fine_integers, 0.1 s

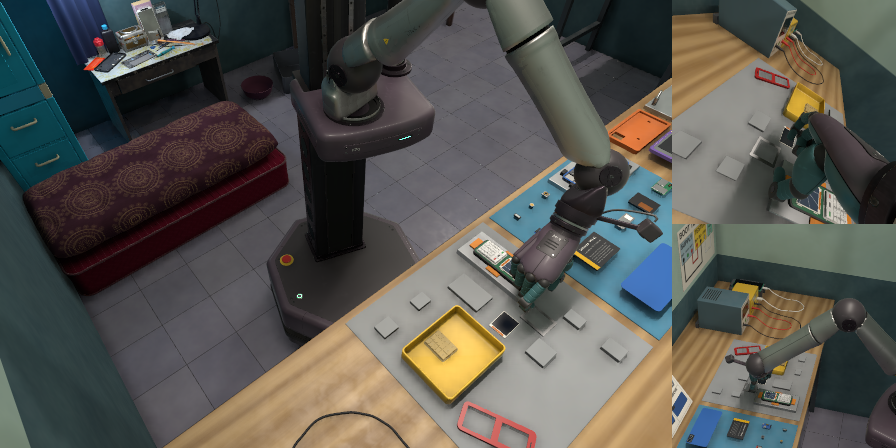R 597 143 844, 13 3 -99, 33 -95 1, 29, tips 16 17 107, 16 77 107, 7 43 74, -10 40 66, -21 39 60. Base. Camera 886 -327 1550, -62 21 -76, 34 94 -2
59712,14252,84386,-30787,-5160,-2096,2877,1620,1662,10705,1602,7733,10718,655,4343,7399,-985,4000,6624,-2102,3944,5979,0,0,0

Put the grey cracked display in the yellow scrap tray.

54515,14701,85227,-30813,-5159,-1477,2908,1640,1623,10687,1575,7744,10719,657,4344,7410,-986,4001,6637,-2076,3948,5984,-10,5,-1
